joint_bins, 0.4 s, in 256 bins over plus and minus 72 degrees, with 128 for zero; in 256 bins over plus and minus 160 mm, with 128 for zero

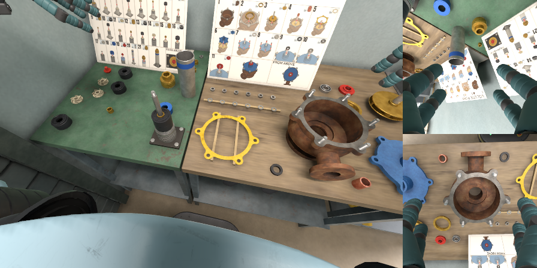R joints 137 61 -102 99 -62 114 132, 402 -299 1120, 0 0 -100, 0 100 0, 112, tips 19 -66 131, 19 66 131, -19 66 131, -19 -66 131. L joints 98 81 -62 94 115 -89 -115, 484 359 1126, 44 -49 -75, 73 68 -1, 65, tips 19 40 131, 19 -41 131, -19 -40 131, -19 40 131. Torso joints 605. Base. Camera 120 15 1291, 52 11 -85, 21 -98 0

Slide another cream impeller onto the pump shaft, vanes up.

128 128 128 128 128 128 128 255 128 128 128 128 128 128 128 128 128 128 128 128 121 124 127 104 111 138 128 147 128 128 128 128 128 128 128 128 128 128 128 128 128 128 128 128
